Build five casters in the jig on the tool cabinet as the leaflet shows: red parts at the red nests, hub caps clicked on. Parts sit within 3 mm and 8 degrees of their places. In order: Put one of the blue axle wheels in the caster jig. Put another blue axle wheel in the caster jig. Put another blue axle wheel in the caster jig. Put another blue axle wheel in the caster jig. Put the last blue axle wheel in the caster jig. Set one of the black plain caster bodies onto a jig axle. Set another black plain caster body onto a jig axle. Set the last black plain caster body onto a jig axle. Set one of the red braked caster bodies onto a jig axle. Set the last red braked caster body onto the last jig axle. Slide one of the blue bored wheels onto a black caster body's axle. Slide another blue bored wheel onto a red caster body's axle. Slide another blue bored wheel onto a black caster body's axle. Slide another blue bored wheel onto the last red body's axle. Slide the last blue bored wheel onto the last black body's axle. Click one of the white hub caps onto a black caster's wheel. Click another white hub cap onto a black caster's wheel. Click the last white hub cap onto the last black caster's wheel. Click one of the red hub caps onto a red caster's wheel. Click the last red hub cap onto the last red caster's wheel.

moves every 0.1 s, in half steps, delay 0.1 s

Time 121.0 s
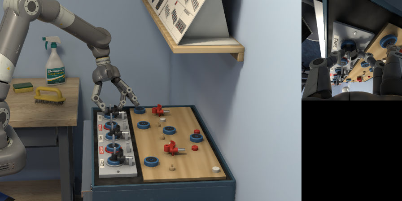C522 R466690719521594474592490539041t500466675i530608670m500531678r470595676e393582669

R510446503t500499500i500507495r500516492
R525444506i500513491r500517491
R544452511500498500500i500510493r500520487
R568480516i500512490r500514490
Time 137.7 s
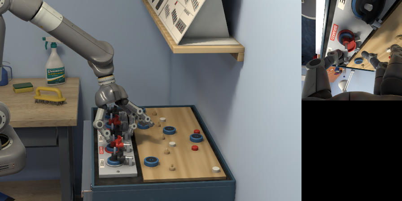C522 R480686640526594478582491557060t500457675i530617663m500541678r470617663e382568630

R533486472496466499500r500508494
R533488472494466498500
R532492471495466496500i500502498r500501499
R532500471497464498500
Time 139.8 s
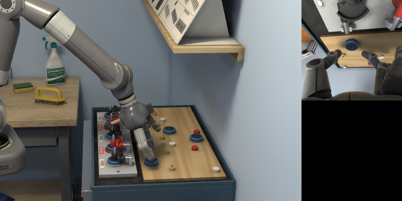C522 R506691619540591500501500600061t500457675i530624657m500541678r470622659e397571629

hold
R500512500498498499500
R502524501
R502530501
R500528500
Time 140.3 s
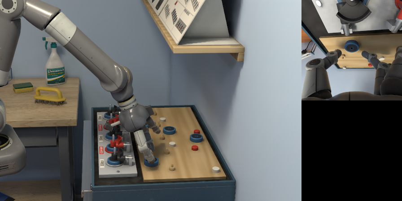C522 R506694620541591499500500600061t500457675i530624657m500541678r470622659e400572630

R498520499
R498512499
hold
hold
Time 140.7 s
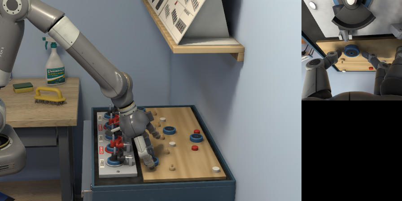C522 R506698619541591499501500600061t500457675i530624657m500541678r470622659e401573630

hold
Rt500505501m500495500r500502498
hold
Rt500505500m500495500
Rt500505500m500495500r500503497
Rt500506499i500498502m500491498r500502498
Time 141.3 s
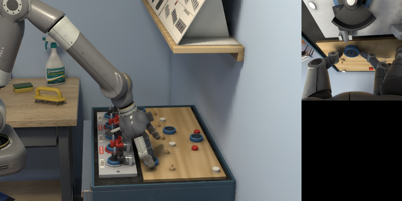C522 R506698619541591499501500600052t500461676i530624657m500536678r470621660e401573630

Rt500503500i500501500m500497500r500504497
Rt500504499i500498502m500494499r500503498
Rt500507499i500493506m500490498r500498501
R500496500i500490508r500492507
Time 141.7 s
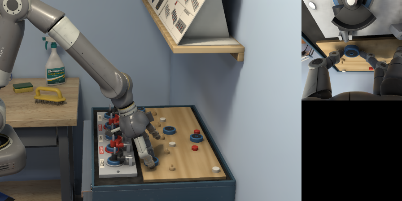C522 R506698619541591499501500600047t500464676i530623659m500534678r470623658e401573630

R500488500i500491507r500489508
R494480501t500505499m500493498r500494505
R487474500t500504499i500501499m500495499r500498502
R477466498500498500500t500503499i500505497m500496499r500497502
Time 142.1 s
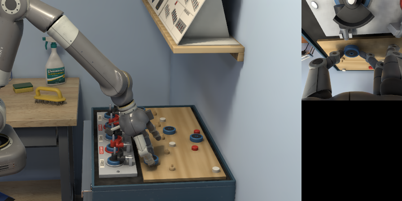C522 R505695620541591499500500600046t500464676i530609669m500533678r470612667e398572629

R470456497500496500500t500502499i500507495m500497499r500502498
R457452498500494500500i500508494r500505496
R443454500500492500500m500495499r500510493
R431456498502492501500t500505499m500492498r500508494
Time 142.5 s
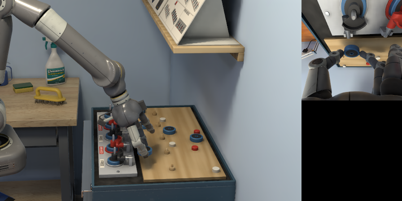C522 R497685619541591501497501600047t500464676i530616665m500534678r470610669e383568625

R428460496500492503500t500507499i500498501m500490498r500502498
R431472496499492502500i500496503m500490498r500496503
R440490497499492502500i500495504r500492505
R453504500500494503500t500506499i500498502m500491498r500492505
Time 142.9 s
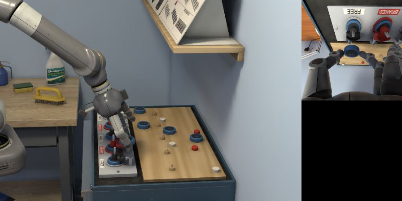C522 R482678618541591503490501600046t500464676i530611668m500533678r470614666e365568619

R470510500t500505499m500492499r500495503
R483508500500498500500t500504499i500500499m500493499r500495503
R490504500500498500500i500502498m500494499
R493504500t500503499i500505496r500498501
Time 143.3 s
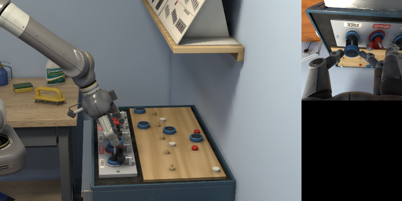C522 R476679618541591505488500599046t500464676i530607671m500533678r470606671e361568618

R498502499i500508494m500495499r500501499
Ri500509493r500504497
Ri500509493r500505496
Rm500494499
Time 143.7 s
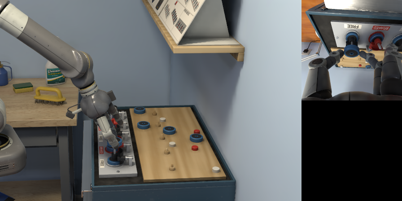C522 R475680618541591505487500599046t500464676i530608670m500533678r470606670e361568618

Ri500507495r500501499
Rt500504500i500506496r500499501
hold
Ri500502498
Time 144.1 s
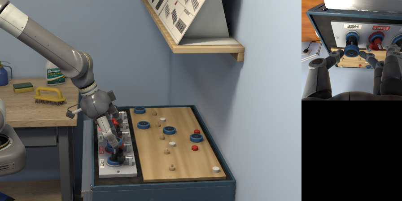C522 R475680618541591505487500599046t500464676i530613667m500533678r470608669e361568618

R500504500t500504499i500501499
R500508500t500503499m500496499r500501499
R500514500i500499500m500497499r500503498
R500516500t500502499i500500499r500506496
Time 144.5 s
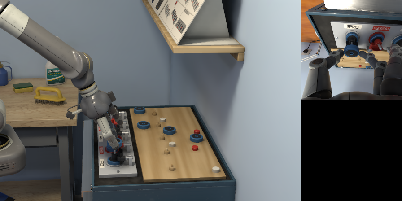C522 R475681618541591505487500599046t500464676i530614665m500533678r470608669e362568618

R500520500r500507496
R500526500t500503499i500501499m500494499r500504497
R500526500t500505499i500497502m500492498r500498501
R500522500t500506499i500495504m500490498r500493505
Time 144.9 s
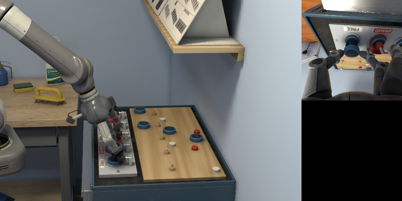C522 R475686618540591505487500599047t500464676i530614665m500534678r470614665e366568619

R498512499i500493505m500491498r500492505
Ri500492505r500492505
Ri500492505m500492499r500492504
Rt500505499i500493504m500493499r500494503
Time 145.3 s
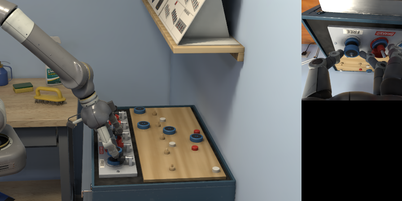C522 R475688618541591505487500599046t500464676i530606670m500533678r470605671e367568619

Ri500496502r500497502
Rt500502499i500500499m500496499r500501500
Rt500499500i500503498m500499500r500503499
R502498501t500498500m500501500
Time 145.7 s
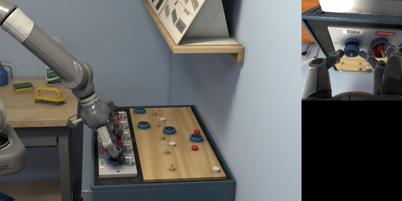C522 R475688618541591505487500599047t500463676i530602672m500533678r470603673e367568619

R502494501t500497500m500503500r500501499
R500486500t500496500m500504500
R498476499t500494500i500506497m500506500r500506496
R510470507t500496500i500512493r500513491
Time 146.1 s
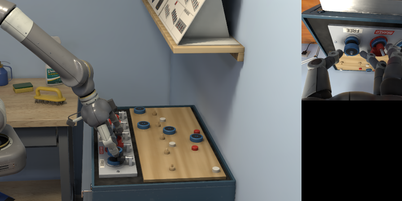C522 R475686618541591505487500599054t500460676i530605671m500537678r470604671e365568619

R528472519t500497500i500515490m500504500r500516489
R549480534500498500500i500513490r500514490
R568488546500496500500i500509492r500510493
R578496553500496500500i500506495
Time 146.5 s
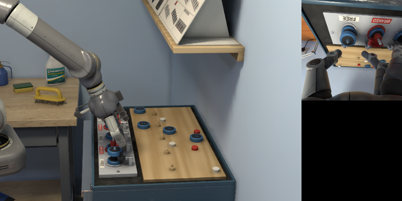C522 R485681625541591505486500599060t500457676i530621660m500541678r470622659e372568622

R581502556500496500500r500503498
R579504554500494500500
R578504553
R580506553501496498500
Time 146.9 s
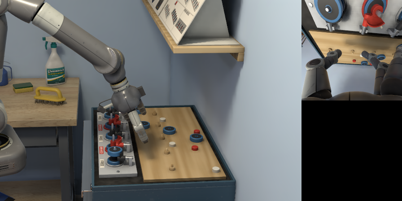C522 R503681637539592506483500599061t500457676i530624657m500541678r470623658e389570629

R579508554501496498500r500502498
R579508554501496498500
R579506554500494497500e565528536
R578506553500494497500e564530538
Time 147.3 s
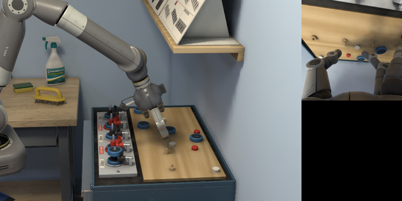C522 R520683649539592508480500598061t500457676i530624657m500541678r470623659e405575637

R579508554501496498500r500503497
R580512553501496498500
R579516552
R570518547501496498500
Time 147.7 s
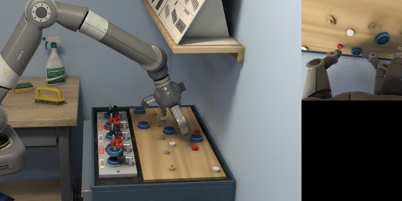C522 R538686662538592509477500597061t500457676i530624657m500541678r470622659e420584645

R558520539
R544520525
R527516518502498497500
R513508510
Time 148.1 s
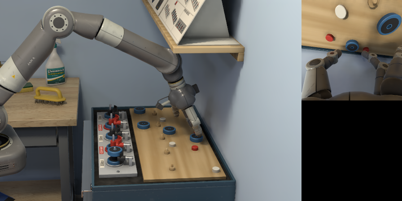C522 R548690669538592510475500597061t500457676i530624657m500541678r470622659e429591648

hold
R501500498
hold
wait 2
R501510498498500499500
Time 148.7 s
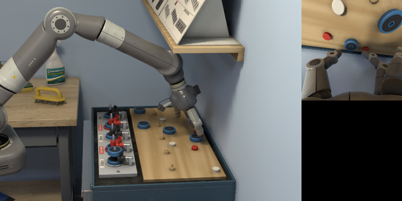C522 R548691669539591511475499597061t500457676i530624657m500541678r470622659e430592648

R501524498
R500530500
R498526499
R498520499
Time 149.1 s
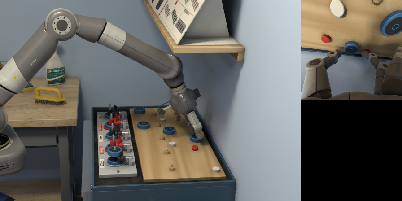C522 R548696669540591510475500597061t500457676i530624657m500541678r470622659e431593648

R500512500
R500506500
hold
hold
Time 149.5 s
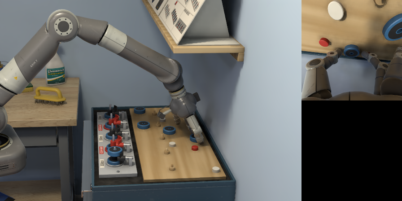C522 R548698668540591510475500597061t500457676i530624657m500541678r470622659e432593648

hold
Rt500504500m500496500r500502498
Rt500505500m500495500
Rm500495500
Rt500505500m500495500
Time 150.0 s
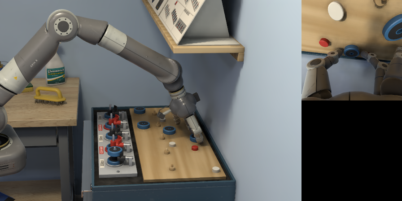C522 R548698668540591510475500597053t500461676i530624657m500537678r470621660e432593648

Rt500502500m500496499
Rt500508499i500498502m500487497r500501499
Rt500501500i500500499m500497499r500503497
Rt500506499i500498501m500492499r500501499
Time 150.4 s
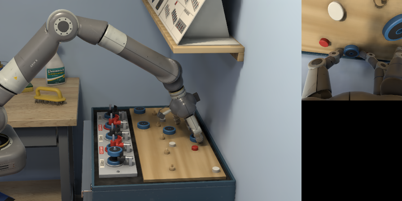C522 R548698668540591510475500597046t500463676i530624658m500532677r470620661e432593648

R500498500t500509498i500494505m500487497r500498502
R500492500i500493506r500494505
R500484500i500493505m500488497r500492506
R494472498t500507499i500495504m500490498r500492506
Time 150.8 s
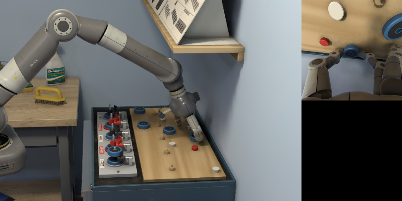C522 R548696668540591510475500597045t500464676i530614666m500532678r470616665e431593648

R485464496t500506499i500495503m500492499r500494505
R468462489499502502500i500495503m500493499r500495503
R452464484t500505499i500497502m500494499r500498501e452466497
R433470480500504500500t500504499i500497501r500501499
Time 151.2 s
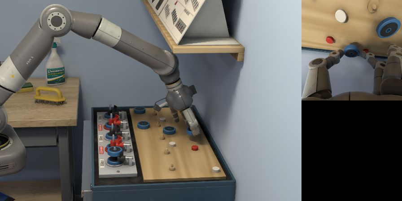C522 R542688666540591509476501597046t500464676i530608670m500533678r470606672e424587647

R418478473500504500500t500503500i500499500m500495499r500507495
R410484470499504502500i500502499m500496499r500510493
R412486471499504502500i500504498m500497499r500510493
R412486474499506502500t500503499i500505497r500510493
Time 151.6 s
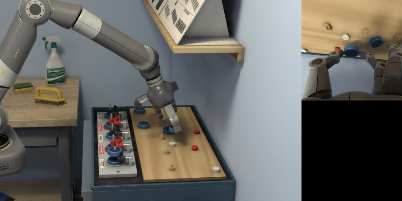C522 R523684660540591508479501598047t500463676i530609669m500533678r470610669e407577642

R412484471t500502499i500505496r500508494
R410484470500504503500i500505496r500506495
R411486468500506503500t500503499m500495499
R412486471499506502500t500505499i500499501m500493499r500500499
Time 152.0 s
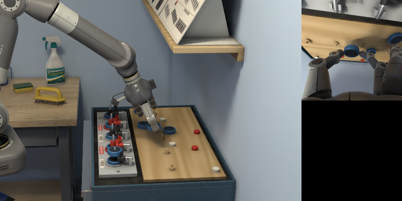C522 R503681653541591507482500598047t500463676i530614665m500533678r470618663e390570633

R410486473499504502500t500506499i500494504m500491498r500494504
R412484471499504502500i500492505r500492506
R414486471500506503500i500493504m500492498r500492505
R424494475t500505499i500494504m500493498r500492505
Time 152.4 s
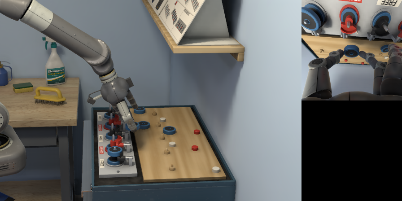C522 R484678647541591506486500599046t500464676i530607670m500533678r470611668e371568621

R437502480499504502500t500504499i500495503m500494499r500494504
R458508486i500498501r500495503
R474510491r500498501
R485508496i500502498m500494499
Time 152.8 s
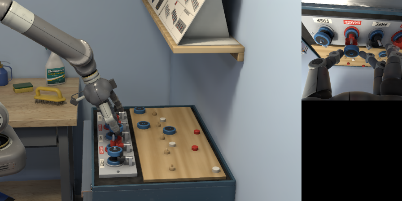C522 R473679644541591505487500599046t500464676i530603672m500533678r470604672e362568616

R492504497i500503498r500502499
hold
hold
Ri500502499r500501499
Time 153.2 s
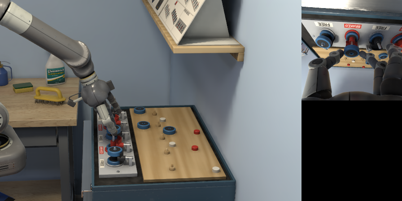C522 R472680643541591505487500599046t500464676i530606670m500533678r470606671e361568615

Rr500501499
Rt500503500r500502499
hold
Rm500495499
hold
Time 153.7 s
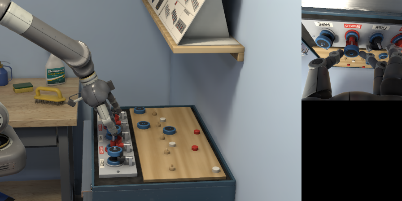C522 R472680643541591505487500599046t500463676i530607670m500533678r470608669e361568615

R500502500t500503499i500502499m500496499r500501499
R500506500i500504498m500497499r500503498
R497512500t500502499i500505497r500505497
R497516500i500505497r500505497
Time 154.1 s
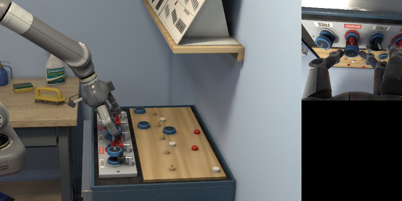C522 R472681643541591505487501599047t500463676i530611668m500533678r470611668e362568616

R498518499t500504499i500502498m500494499r500502498
R501524498t500506499i500497501m500492498r500498501
R500528500i500494504m500491498r500495503
R500524500t500506499i500492505r500492505
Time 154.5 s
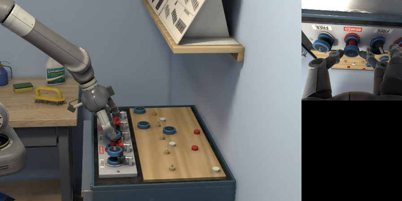C522 R472686643541591505487500599046t500464676i530610668m500533678r470611667e365568618

R500518500i500492505r500492505
Rt500505499i500492504m500492498r500492505
R500502500m500493499r500494503
Rt500504499i500498501r500497501
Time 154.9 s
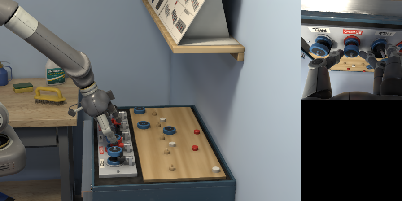C522 R472689643541591505487501599046t500464676i530601673m500533678r470602673e367568619

Ri500501500
Rt500503499m500495499r500501499
R500500500t500501500i500499500m500498500r500501500
R500498500t500499500m500501500
R500496500t500498500i500499500m500502500r500500501
R500492500t500497500m500503500
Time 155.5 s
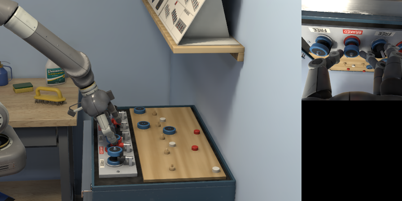C522 R472688643541591505487500599048t500463676i530600673m500534678r470602673e366568618

R500482500t500495500m500504500
R503472502t500495500i500511494m500506500r500510493
R518472513i500518489r500514491
R536478529499498502500i500519488r500518487
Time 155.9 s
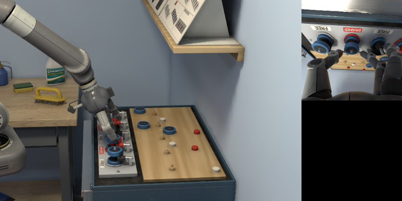C522 R473684644541591505487500599057t500459676i530605671m500539678r470606671e365568618

R556486545499496502500i500513491r500514490
R569494554500496500500i500508494r500510492
R574500558501494498500i500504496
R576504559501494498500
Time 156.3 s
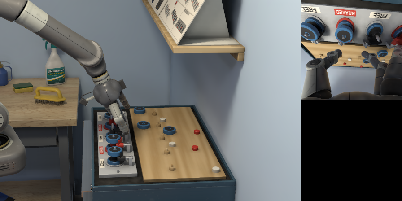C522 R486681654540592505485501599060t500457676i530622659m500541678r470623658e378568627

R574508558501494498500i500503497r500502498
R574510558501494498500i500503497r500503497
R574510558501496498500i500503497
R574512558501496498500i500503497
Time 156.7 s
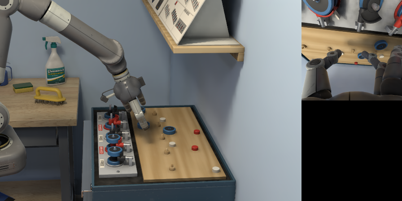C522 R502683667539592507481501598060t500457676i530621661m500541678r470622659e394572638

R572516557501494498500i500503497r500504496
R572520554501494498500i500503497e565532546
R561522546501494498500e556532542
R547524538i500503497
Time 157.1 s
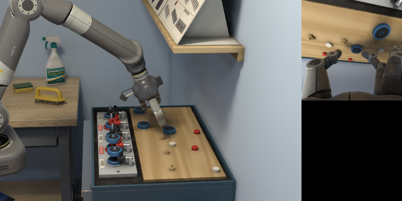C522 R518687680539592509477501597060t500457676i530619662m500541678r470622659e408579649

R530518523501498498500i500506494
R518512513
R508508506
hold
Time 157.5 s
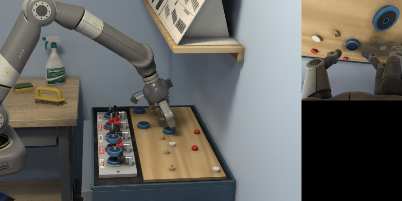C522 R524691685539592509476500597060t500457676i530619662m500541678r470622659e413582652

hold
hold
hold
R497510500501498498500
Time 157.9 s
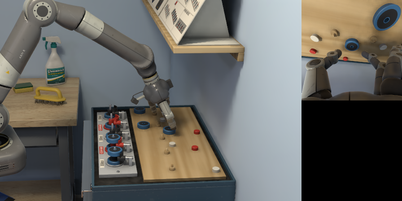C522 R524691685539592510475500597060t500457676i530619662m500541678r470622659e413582651

R497522500
R498528499
R500526500
R500520500
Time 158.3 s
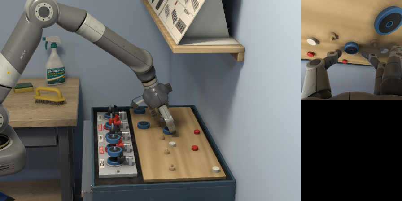C522 R523696685539591510475500597060t500457676i530619662m500541678r470622659e415583652

R500512500
hold
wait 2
Rt500505500m500495500r500503497
hold
